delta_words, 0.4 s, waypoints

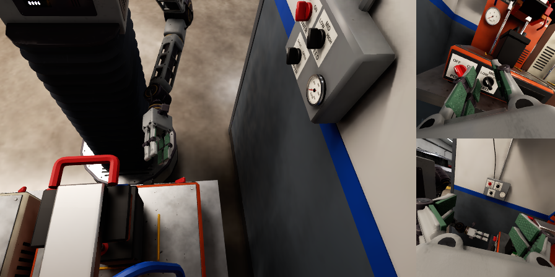R -415 321 332, 94 7 34, 33 4 -94, 112. L -108 689 342, 10 -6 -99, -75 -66 -4, 34. Camera 1691, 5 86 50, 100 -6 0

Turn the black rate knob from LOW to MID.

R left 1 L left 30 down 42 near 11 tipaway 2 cw 2 tipleft 8
